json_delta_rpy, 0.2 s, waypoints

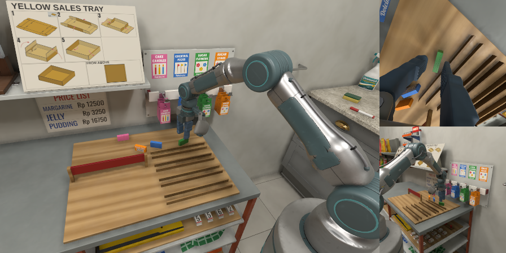R 695 115 870, 1 0 -100, -98 -18 -1, 34. Base. Camera -17 554 1507, 69 -44 -57, -49 -87 7

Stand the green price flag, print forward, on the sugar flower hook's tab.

{"arm": {"position": {"x": 2.8, "y": -0.8, "z": -21.4}}}
